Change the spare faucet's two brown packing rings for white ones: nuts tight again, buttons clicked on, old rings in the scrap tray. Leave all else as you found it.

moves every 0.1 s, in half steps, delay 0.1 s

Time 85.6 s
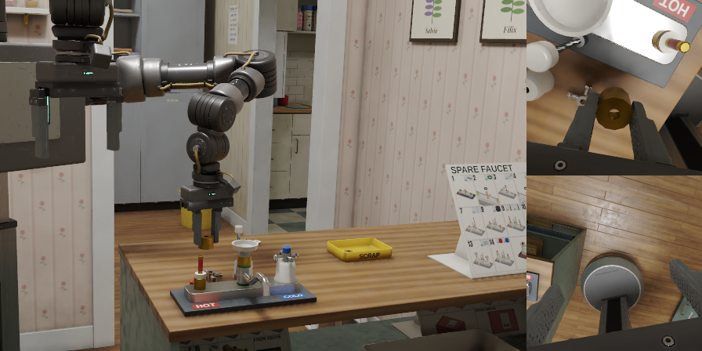C511 R433543492500600501435501424110e371470505 L471610608500600500415500447032e495517657

L496474420500498500500
L497486442500498500500
L498494470
L499498492498498500500
hold
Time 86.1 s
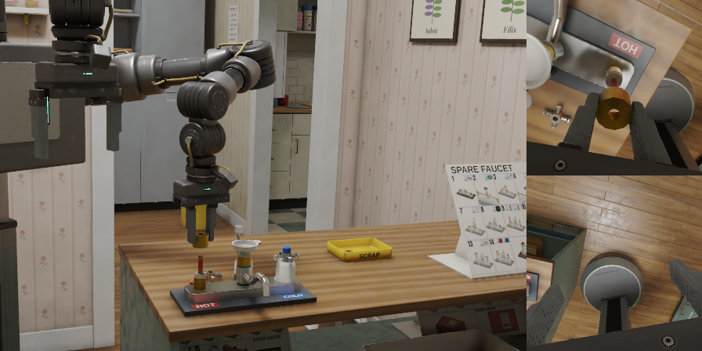C511 R433543491500600501435501424110e371470505 L470604590500600500416500445032e493512640

hold
L500522502
L502542500
L502548500
L502540500
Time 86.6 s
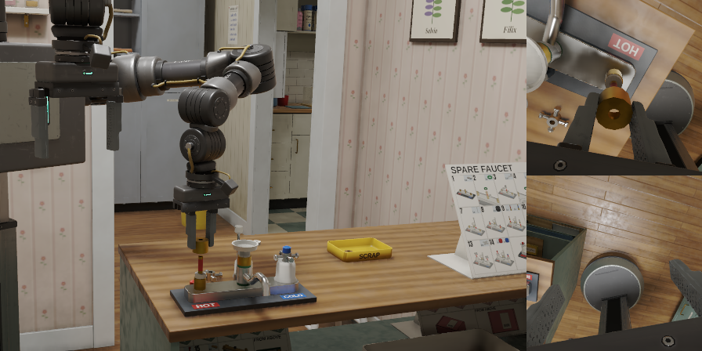C511 R433543492500600501435501424110e371470505 L470609590500600500417500445032e494516640

L498528502
L498518500
L498512500
L500510500
L500506500
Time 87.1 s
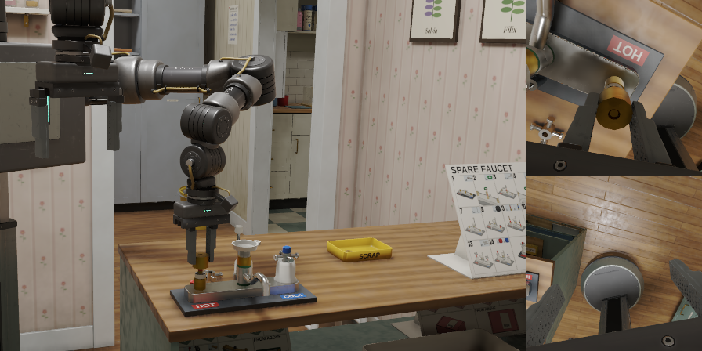C511 R433543492500600501435501424110e371470505 L470616590500600500417500445032e494521639

hold
hold
hold
hold
L500508500
L500518500
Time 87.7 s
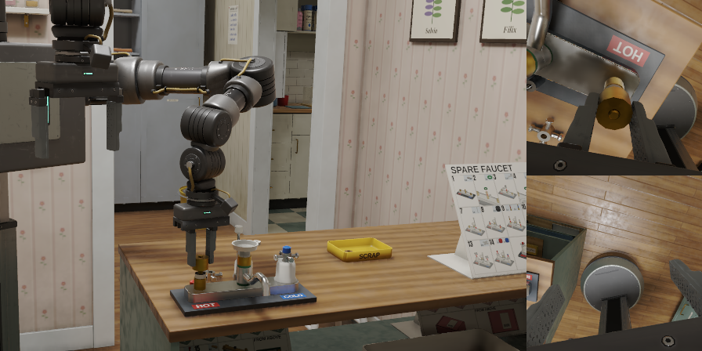C511 R433543492500600501435501424110e371470505 L470617590500600500417500445032e494522639

L500522500e499508494
L498518500
L498514500
L500512500
L500514500
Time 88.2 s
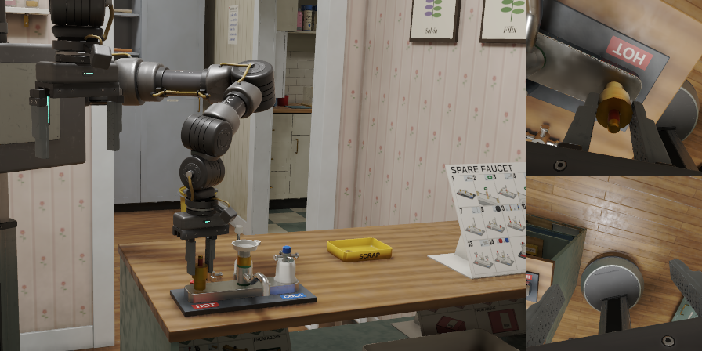C511 R433543492500600501435501424110e371470505 L470622590500600500417500445032e494524638

L500514500
hold
hold
hold
L500504500500546500500
L500504500500590500500
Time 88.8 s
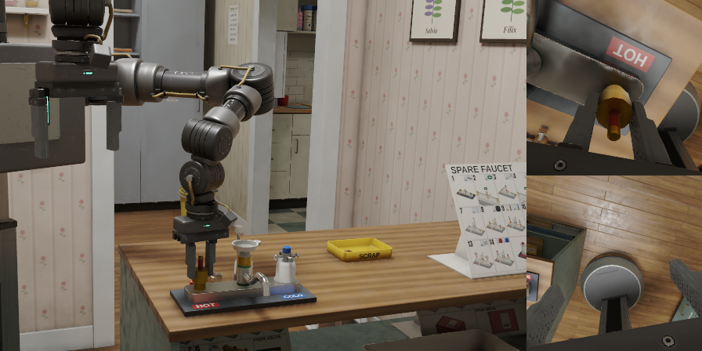C511 R433543492500600501435501424110e371470505 L470624590500600500417500445032e494526638

L500504500500610500500e499486494
L500504500500612500500
L500504500500612498500
L500504500500612498500
L500504500500614498500e496486488
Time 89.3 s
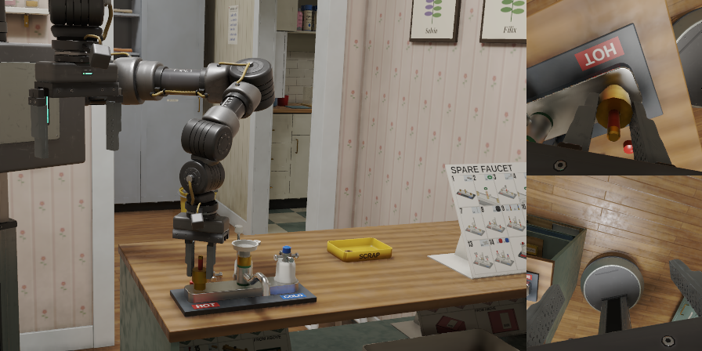C511 R433543492500600501435501424110e371470505 L470624590500600500406500533032e493523637

L500504500500614498500
L500504500500612498500
L500504500500612498500
L500504500500614498500e496486488
L500504500500614498500e499496496
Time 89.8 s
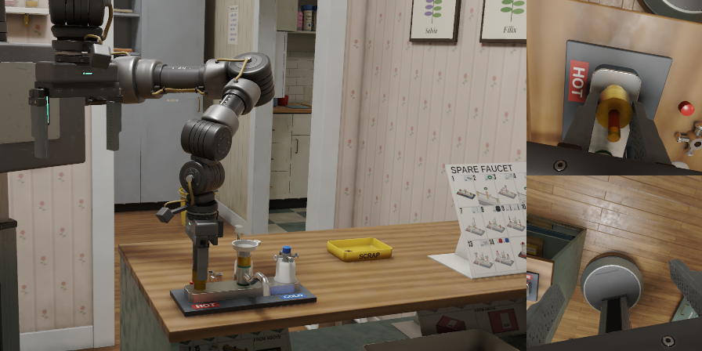C511 R433543492500600501435501424110e371470505 L470624590499600500479500598032e493520635

L500504500500614498500
L500504500500612498500
L500504500500612500500
L500504500500614500500e503510506
L500504500500612500500
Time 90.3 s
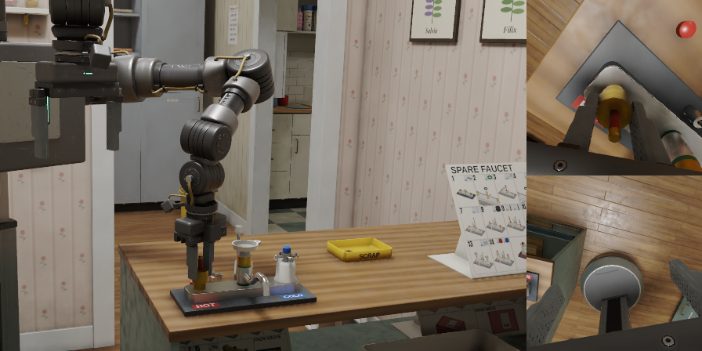C511 R433543492500600501435501424110e371470505 L470624590500600500573500569032e493519634

L500504500500612500500
L500504498500614500500
L500504498500614500500
L500504498500614500500e503516508
L500504500500612500500
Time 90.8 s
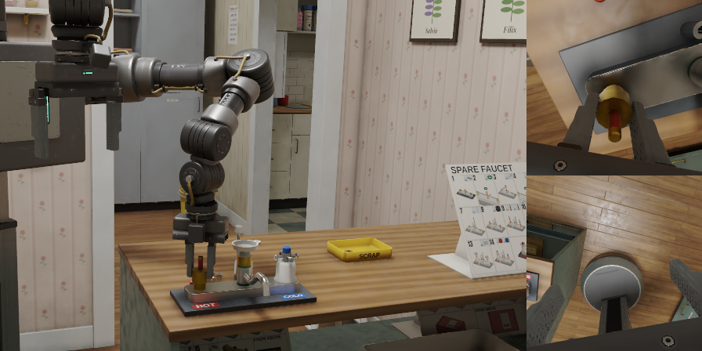C511 R433543492500600501435501424110e371470505 L470624590500600500597500474032e492519634

L500504500500612500500
L500504500500614500500
L500504500500612500500e500506500
L500504500500604500500
L500504500500570500500
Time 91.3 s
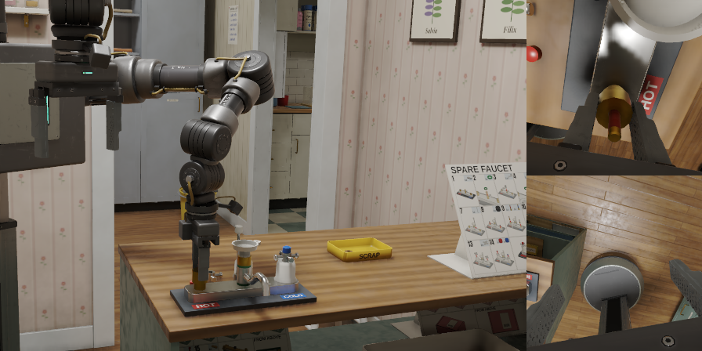C511 R433543492500600501435501424110e371470505 L470624590500600500528500404032e493520635

L500504500500532500514
L500504500500510500500
L500504500500504500500
hold
hold
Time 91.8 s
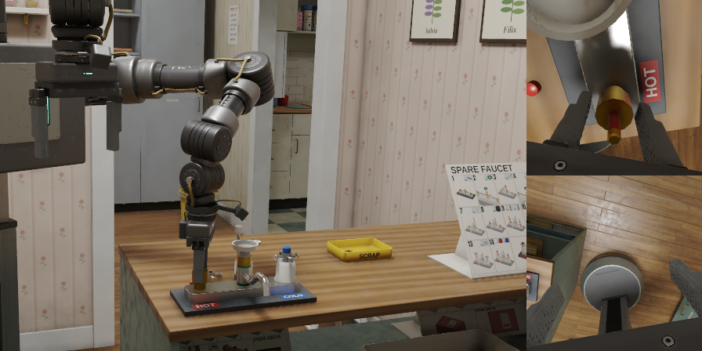C511 R433543492500600501435501424110e371470505 L470625590500600500496500400046e493520634

hold
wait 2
L500500500500456500500
L500500500500412500500
L500500500500394500500
L500498500500392500500
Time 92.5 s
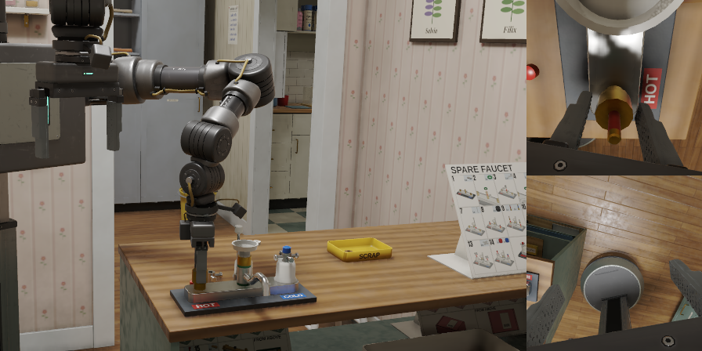C511 R433543492500600501435501424110e371470505 L470625590500600500526500403046e493521635

L498500500500392500500e503512508
L500500500500390500500
L500500500500390500500
L498500500500390500500e503508506
L500500500500390500500
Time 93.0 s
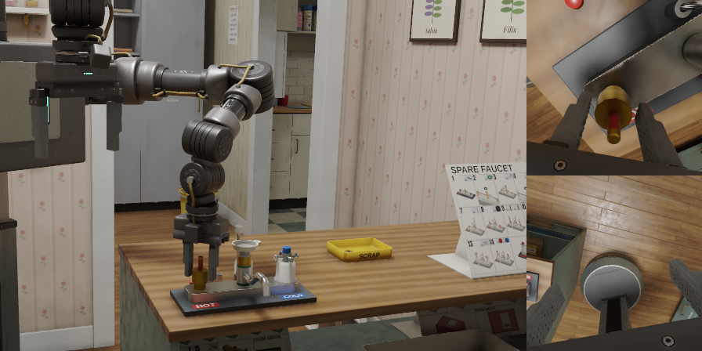C511 R433543492500600501435501424110e371470505 L470625590500600500595500469046e494525637

L500500500500392500500
L500500500500390500500
Re500500502 L500500500500390498500e500508502
L500498500500390498500
L498498500500390500500
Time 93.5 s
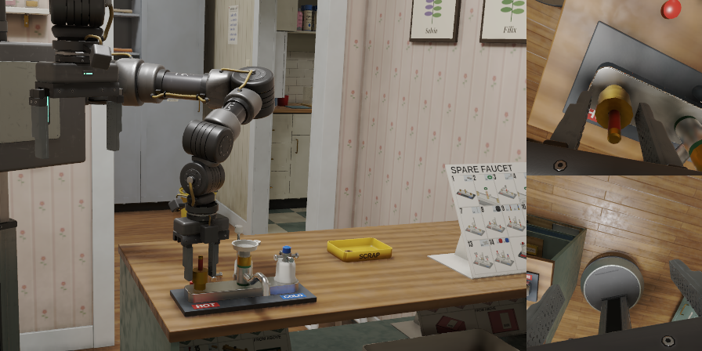C511 R433543492500600501435501424110e371470505 L470625590500600500583500556046e494528638

L500500500500390502500
L500502500500390500500e500508502
L500500500500390500500
L498498500500392500500e500502500
L500500500500392500500e499492494
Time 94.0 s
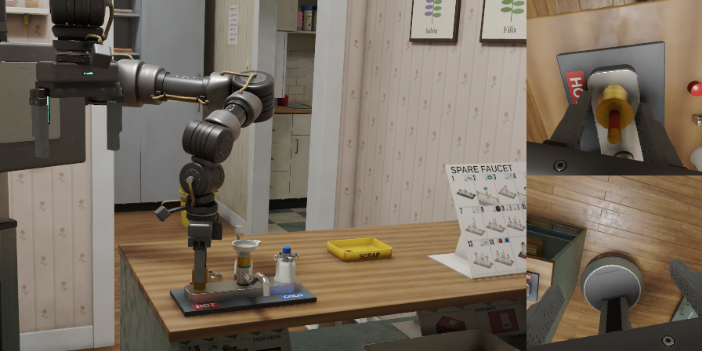C511 R433543492500600501435501424110e371470505 L470625590500600500497500600046e494531639

L500500500500392500500
L500498500500390500500e500502500
L500500500500390500500
L500500500500390500500e500500498
L498500500500390500500e499488494
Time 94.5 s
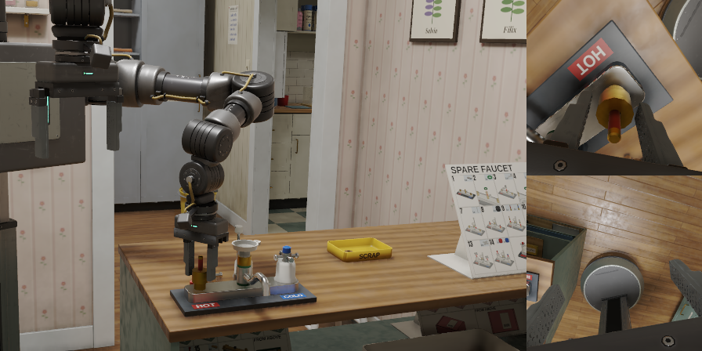C511 R433543492500600501435501424110e371470505 L470624590500600500410500543046e494531639

L498498500498392500500
L500500500498398500500e500502502
L500502502500432502500
L500498500500470502477
L500498500500490500500
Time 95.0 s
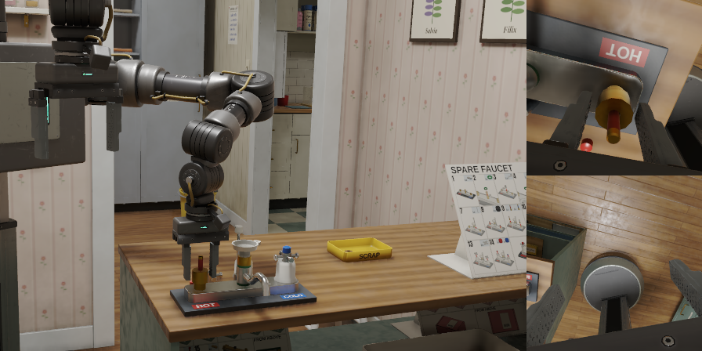C511 R433543492500600501435501424110e371470505 L470625590500600500409500458046e494530639

L500500500
hold
L500500500
hold
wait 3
L500500500500544500500
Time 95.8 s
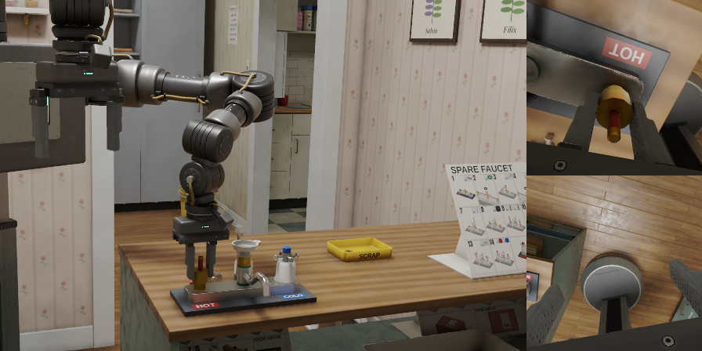C511 R433543492500600501435501424110e371470505 L470624590500600500411500454032e494530639

L500500500500588500500
L500500500500606500500e499486492
L500500500500608500500
L500500500500610498500
L500500500500610498500
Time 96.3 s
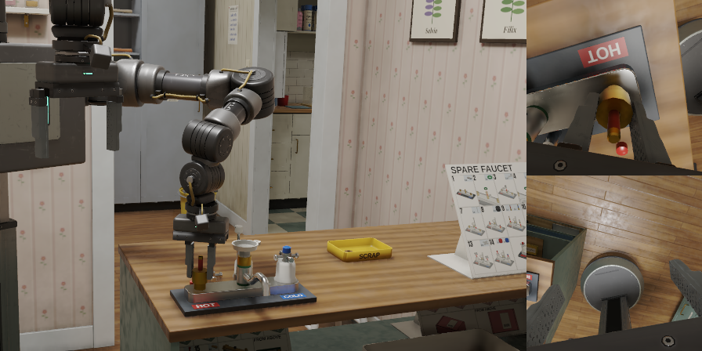C511 R433543492500600501435501424110e371470505 L470624590500600500403500522032e494528639

L500500500500610498500e499486492
L500500500500610498500
L500500500500610498500
L500500500500610498500e499486494
L500500500500610498500
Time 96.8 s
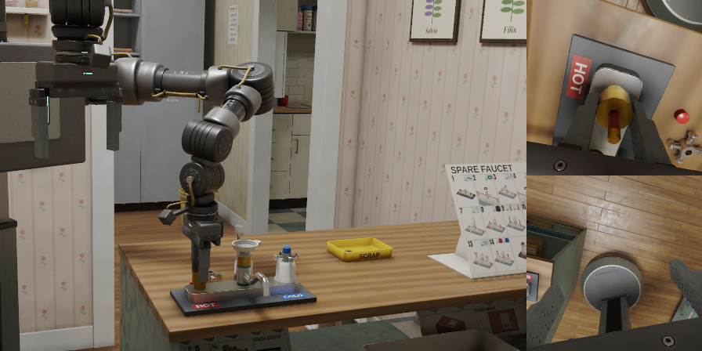C511 R433543492500600501435501424110e371470505 L470624590500600500457500590032e494526637

L500500500500610498500
L500500500500610500500e499486496
L500500500500608500500
L500500500500608498500
L500500500500610500500e499486496
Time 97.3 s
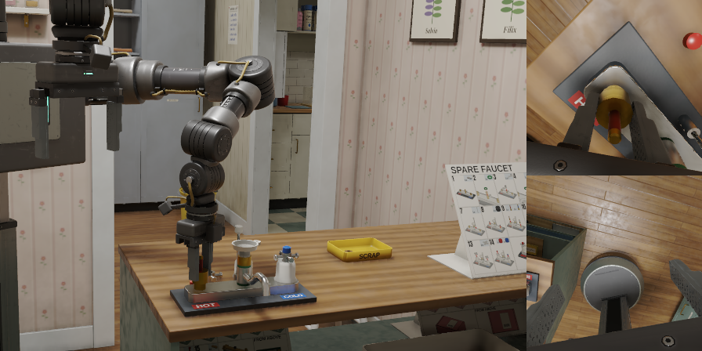C511 R433543492500600501435501424110e371470505 L470625590500600500562500579032e493522635

L500500500500612500500
L500500500500610500500
L500500500500608500500e500504502
L500500500500608500500
L500500500500610500500
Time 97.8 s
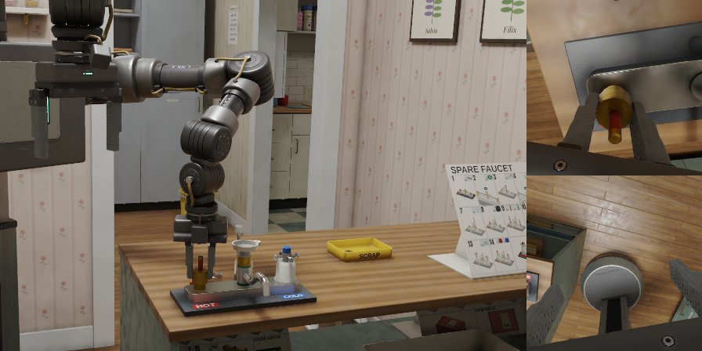C511 R433543492500600501435501424110e371470505 L470625590500600500600500491032e493520634

L500500500500610500500
L500500500500610500500e500500500
L500500500500610500500e503510508
L500500500500610500500
L500500500500602500500
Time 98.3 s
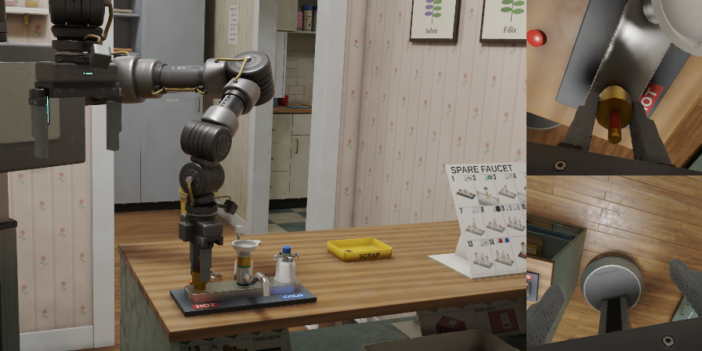C511 R433543491500600501435501424110e371470505 L470625590500600500546500411032e493520635

L500500500500568500500
L500500500500528500514
L500500500500508500500
L500500500500504500500
hold
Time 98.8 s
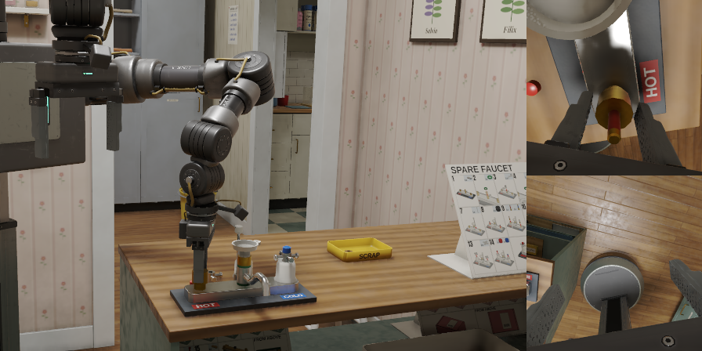C511 R433543492500600501435501424110e371470505 L470625590500600500497500400045e493520634

hold
hold
hold
L500500500500456500500
L500500500500410500500e503506506
L500500500500390500500
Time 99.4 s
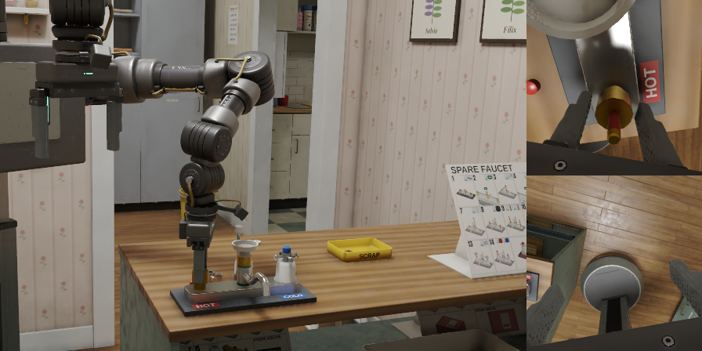C511 R433543492500600501435501424110e371470505 L470625590500600500506500400046e493520634

L500500500500390500500
L498500500500392500500
L500500500500390500500e501508504
L500500500500392500500
L500498500500390500500
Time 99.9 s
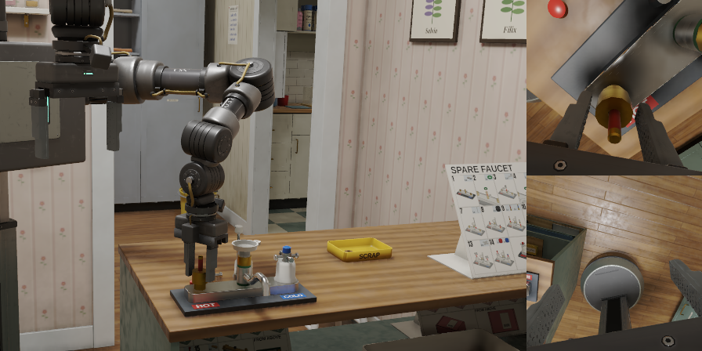C511 R433543492500600501435501424110e371470505 L470625590500600500582500443046e493523636

L500498500500390500500
L500500500500390500500e503510506
L500500500500390500500
L500500500500392500500
L498502500500392500500
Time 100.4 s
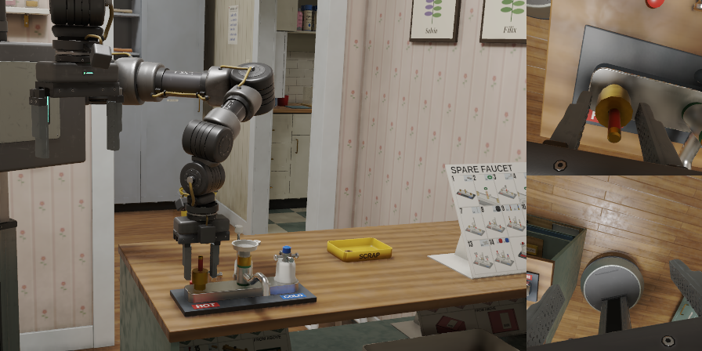C511 R433543492500600501435501424110e371470505 L470625590500600500588500548046e494526638

Re500500502 L500500500500392498500e500508502
L500500500500390500500
L500500500500392500500
L500500502500390500500e500506502
L500500500500390500500
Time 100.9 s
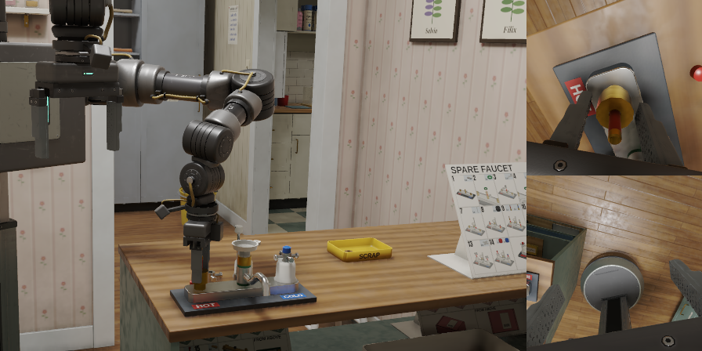C511 R433543492500600501435501424110e371470505 L470625590500600500508500600046e494530639

L498498500500392500500
L498500500500392500500e500500498
L500500500500392500500e499490494
L500500500500392500500
L500500500500390502500e500504502
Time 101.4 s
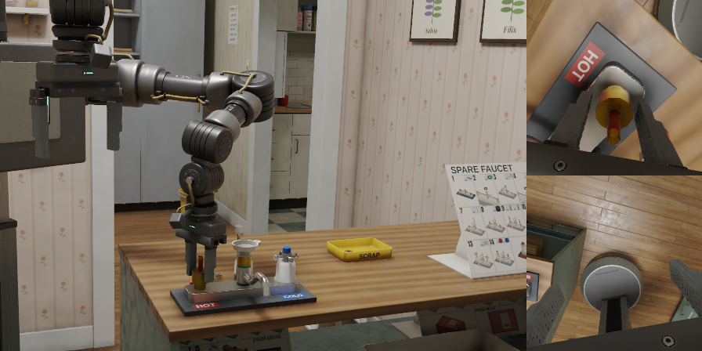C511 R433543492500600501435501424110e371470505 L470625590500600500420500561046e494530639

L500500500500390502500
L500498500500390500500e500498498
L498500500500398500500e499490494
L498500500500432500500
L500498500500472500477
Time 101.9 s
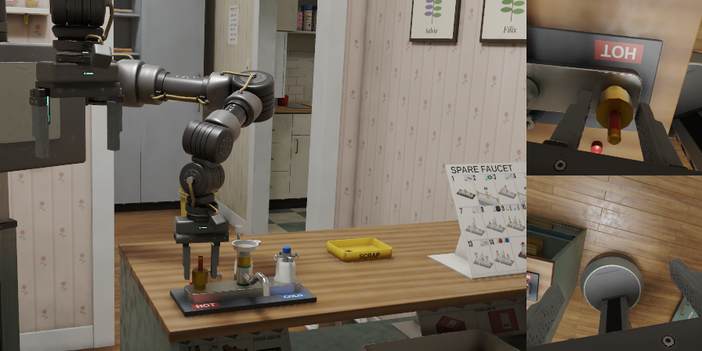C511 R433543492500600501435501424110e371470505 L470625590500600500406500467046e494530639

L500500500500492500500
L500500500
L500500500500498500500
hold
hold
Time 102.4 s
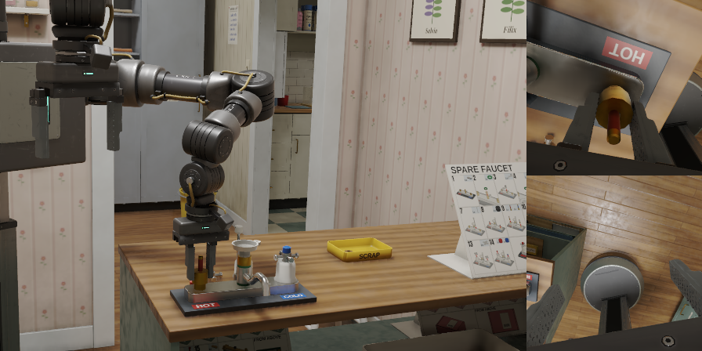C511 R433543492500600501435501424110e371470505 L470625590500600500411500454033e494530639

hold
hold
L500500500500546500500
L500500500500590500500e499488494
L500500500500606500500
L500500500500608500500
